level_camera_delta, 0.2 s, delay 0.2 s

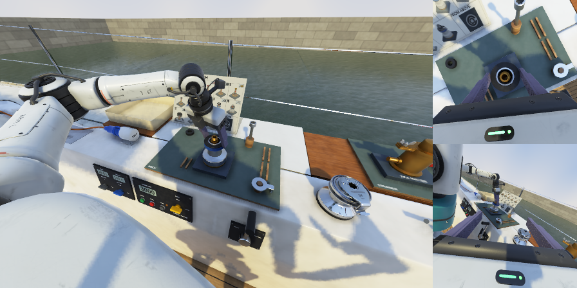R 355 220 -90, -47 7 88, 86 -21 47, 128. L -5 353 443, 21 94 28, 79 0 -61, 83. Base. Head 33 40. Camera 495, 0 65 76, 100 0 0

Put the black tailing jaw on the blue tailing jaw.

R500500500 L500501500500500500512 E499500
